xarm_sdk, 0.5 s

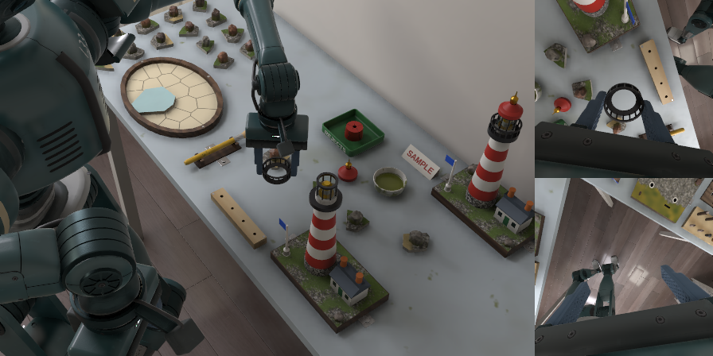R 347 -332 1176, 0 0 -100, 0 -100 0, 110. L 365 230 925, 0 0 -100, -98 -19 0, 55. Base. Camera 583 -626 1850, -18 66 -73, 97 26 -1
right.set_servo_cartesian([347.0, -332.5, 1175.9, -180.0, 0.0, 0.0])
right.set_gripper_position(850)
left.set_servo_cartesian([365.1, 229.7, 925.3, 179.9, -0.1, -79.0])
left.set_gripper_position(421)
base.move(0.0, 0.0, 0.0)

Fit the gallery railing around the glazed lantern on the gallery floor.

left.set_servo_cartesian([407.7, 184.9, 1036.9, 179.8, 0.1, -79.0])
left.set_gripper_position(395)
base.move(-0.1, -0.2, 0.0)
